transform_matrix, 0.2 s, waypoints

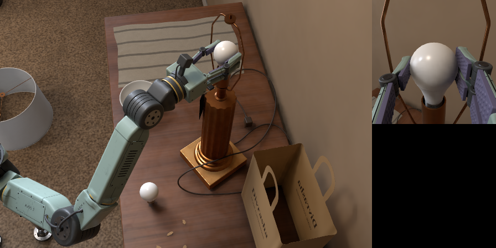R 898 35 558, 85 52 -1, 52 -85 0, 55. Camera 695 -623 1338, 9 52 -85, 99 -16 0
matrix: 0.007 0.523 0.852 0.898 0.004 -0.852 0.523 0.035 1.000 0.000 -0.008 0.558; gripper: 0.055

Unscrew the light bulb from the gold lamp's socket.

matrix: 0.000 0.712 0.703 0.900 0.001 -0.703 0.712 0.035 1.000 0.000 -0.001 0.557; gripper: 0.048
